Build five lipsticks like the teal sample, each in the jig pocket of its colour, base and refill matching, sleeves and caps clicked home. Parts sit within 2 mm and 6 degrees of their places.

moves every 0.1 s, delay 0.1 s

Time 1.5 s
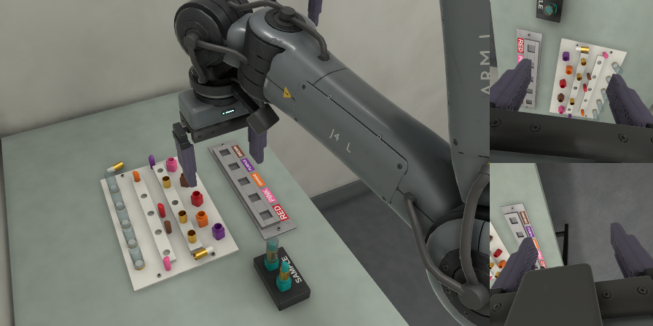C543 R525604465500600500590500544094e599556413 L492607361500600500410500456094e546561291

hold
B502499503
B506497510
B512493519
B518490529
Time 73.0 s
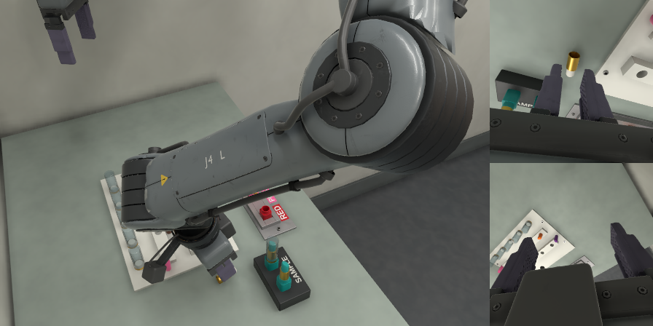C543 R416604446500600500512500599094e500556480 L489657352523596516444499583026e524544313

hold
hold
hold
L499509500
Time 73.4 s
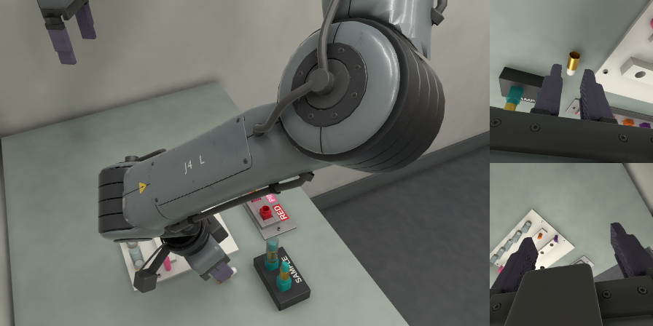C543 R417604446500600500512500599094e500556480 L488657352528594519444500583026e521545314

L500518500499500502500
L500519501497499504500
L500515500497499504500
L499509500498500503500
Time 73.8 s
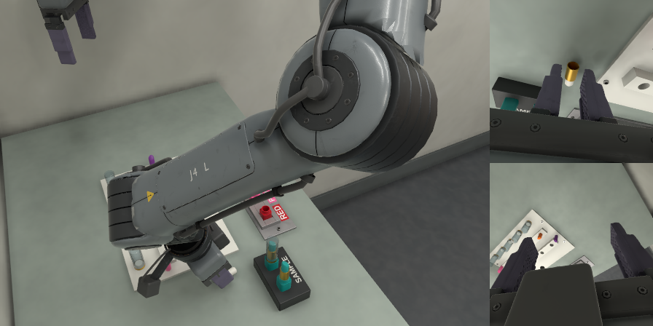C543 R416604446500600500512500599094e500556480 L488663352525595518443500582026e521547317

L500504500498500503500
hold
hold
hold
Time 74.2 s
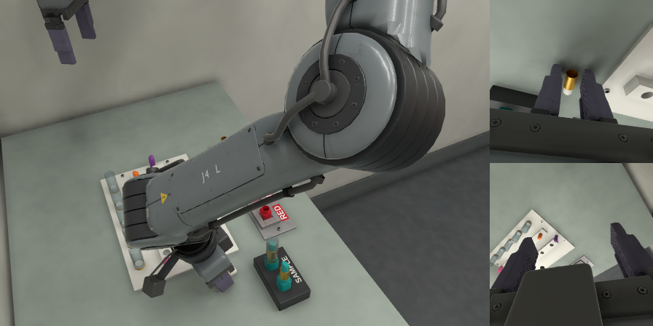C543 R417604446500600500512500599094e500556480 L488665352521597515443499582026e523548317

L499500500500500500474
hold
hold
hold
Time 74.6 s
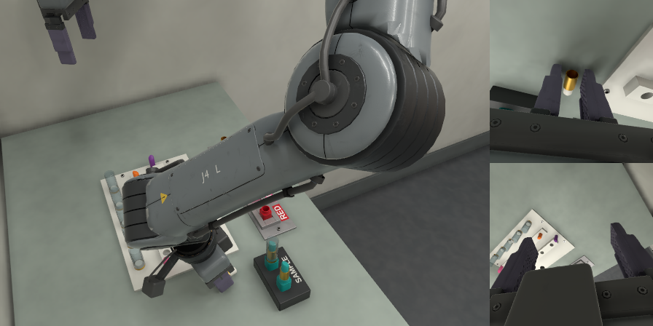C543 R416604446500600500512500599094e500556480 L488665352521597515443499582026e523548317

hold
hold
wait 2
L502495503502502504500e511495494
L505489507504505510500
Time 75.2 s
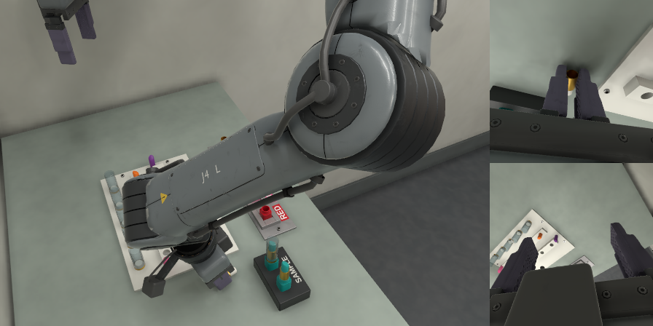C543 R416604446500600500512500599094e500556480 L488665352521597515443499582014e523548317

L509480513505510519500
L511471519507513527500
L514468524507515531500
L514471526506516533500
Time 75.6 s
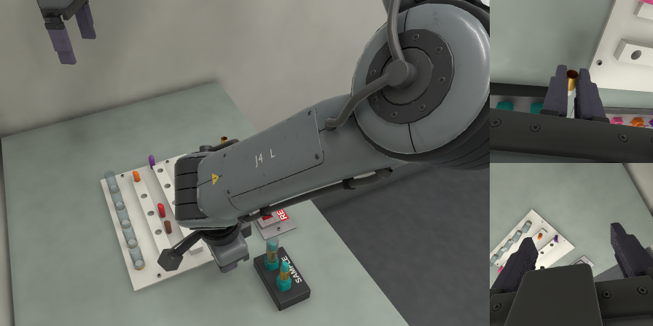C543 R416604446500600500512500599094e500556480 L492657357498598522458480588014e535537307

L513480526504515535500
L513490524501514536500
L515496524497512536500
L514499524495511536500
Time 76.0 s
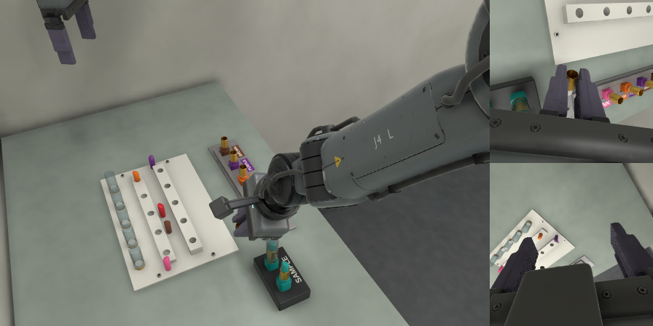C543 R416604446500600500512500599094e500556480 L498648368458584533494461592014e549529304

L514500524493509537500
L514500524492508537500
L515501524490506535500
L512501522490503532500
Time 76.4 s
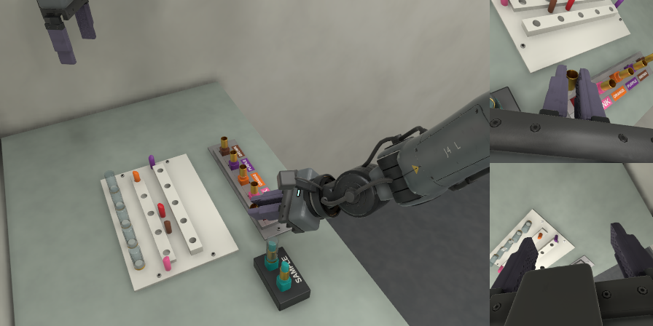C543 R417604446500600500512500599094e500556480 L504647378424554535526476594014e566542320

L509503518492502523500
L506504512495501514500
L502503505498500507500
hold
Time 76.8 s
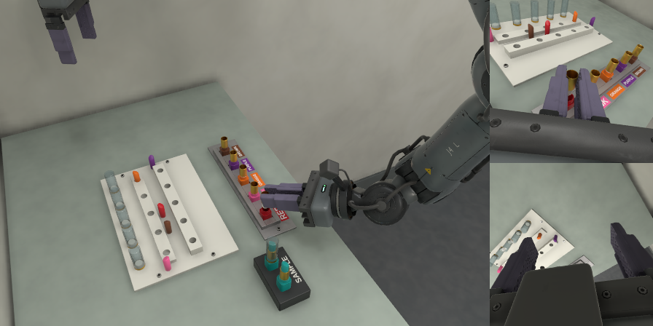C543 R416604446500600500512500599094e500556480 L509649386410527533534499594014e572555342

hold
L500500499
hold
hold
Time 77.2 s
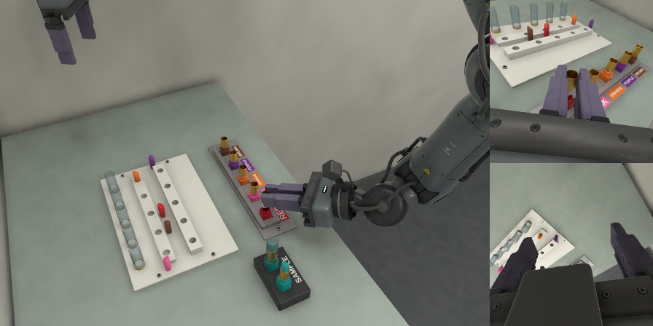C543 R416604446500600500512500599094e500556480 L509649386409526533534500594014e572556344

hold
L501501500
hold
hold
hold
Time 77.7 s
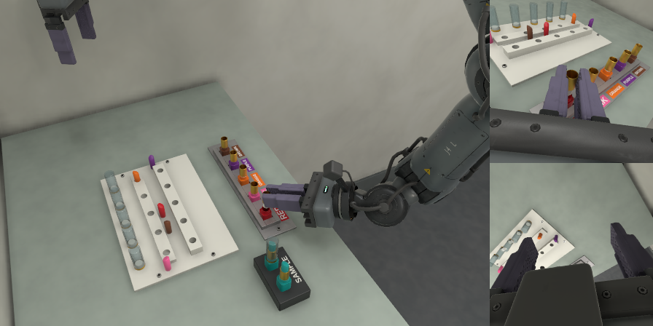C543 R416604446500600500512500599094e500556480 L509649387409526533534500594014e572556344

L500502500
L500504500
L500506500
L500509500
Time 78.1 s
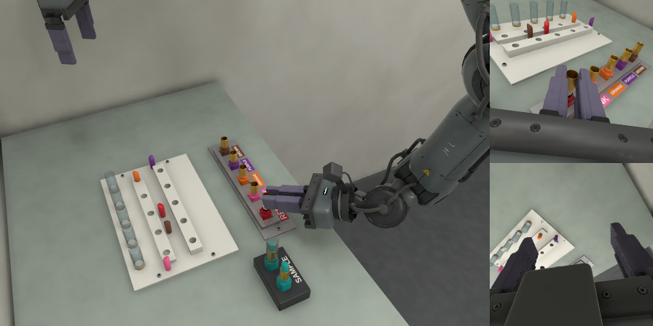C543 R416604446500600500512500599094e500556480 L509650386409526533534500594014e572556345

L500511500
L500510500
L499510500
L500511500
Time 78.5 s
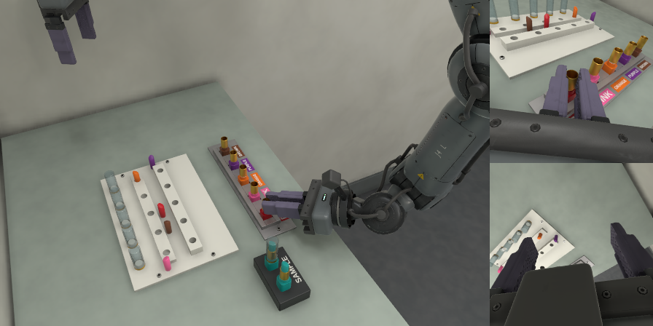C543 R416604446500600500512500599094e500556480 L509654386409525533534500594014e571559350

L500511500
L500509500
hold
hold
L500505500499500497510
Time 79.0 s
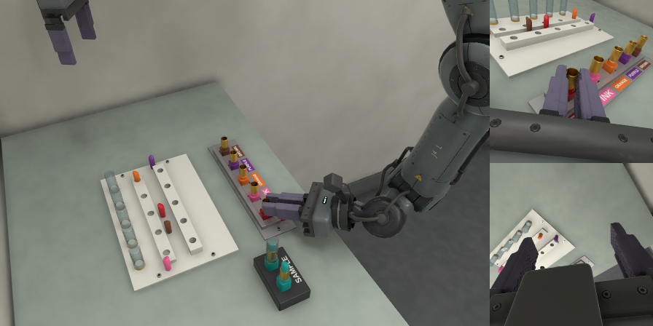C543 R416604446500600500512500599094e500556480 L509655386409523534534500594014e570560354

L500502500499500497508
L500501500
hold
hold
